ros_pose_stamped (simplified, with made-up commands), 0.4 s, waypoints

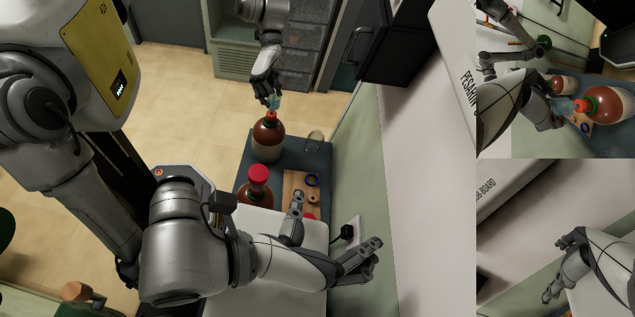R 555 -375 1128, 63 68 -37, 73 -69 -3, 104, tips 9 -10 133, 25 112 135, 7 113 135, -11 113 131. L 517 61 963, 43 -32 -84, 68 73 6, 25, tips 14 -20 134, 16 -75 135, 7 -48 68, -12 -47 60. Base. Camera 417 -483 1474, -1 53 -85, 100 -1 -2
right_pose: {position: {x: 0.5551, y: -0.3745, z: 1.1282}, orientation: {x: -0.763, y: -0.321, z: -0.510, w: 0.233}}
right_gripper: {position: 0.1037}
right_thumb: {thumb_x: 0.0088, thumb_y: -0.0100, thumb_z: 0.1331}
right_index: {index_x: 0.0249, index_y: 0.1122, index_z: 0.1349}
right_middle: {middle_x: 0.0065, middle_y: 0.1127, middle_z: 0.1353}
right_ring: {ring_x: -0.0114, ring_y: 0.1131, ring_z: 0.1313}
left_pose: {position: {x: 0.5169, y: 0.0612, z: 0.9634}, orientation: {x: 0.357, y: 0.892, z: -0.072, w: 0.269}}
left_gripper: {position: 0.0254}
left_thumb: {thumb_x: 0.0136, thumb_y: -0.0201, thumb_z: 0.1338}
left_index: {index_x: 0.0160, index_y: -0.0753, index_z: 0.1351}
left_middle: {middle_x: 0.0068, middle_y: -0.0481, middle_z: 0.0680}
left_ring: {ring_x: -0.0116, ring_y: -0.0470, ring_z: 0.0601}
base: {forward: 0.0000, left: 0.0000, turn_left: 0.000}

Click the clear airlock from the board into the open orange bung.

right_pose: {position: {x: 0.5550, y: -0.3747, z: 1.1282}, orientation: {x: -0.763, y: -0.321, z: -0.511, w: 0.233}}
left_pose: {position: {x: 0.5169, y: 0.0614, z: 0.9615}, orientation: {x: 0.357, y: 0.892, z: -0.072, w: 0.270}}
left_gripper: {position: 0.0101}
left_thumb: {thumb_x: 0.0141, thumb_y: -0.0551, thumb_z: 0.1233}
left_index: {index_x: 0.0215, index_y: -0.0428, index_z: 0.1231}
left_middle: {middle_x: 0.0068, middle_y: -0.0479, middle_z: 0.0679}
left_ring: {ring_x: -0.0116, ring_y: -0.0471, ring_z: 0.0601}
base: {forward: -0.0001, left: 0.0000, turn_left: 0.000}
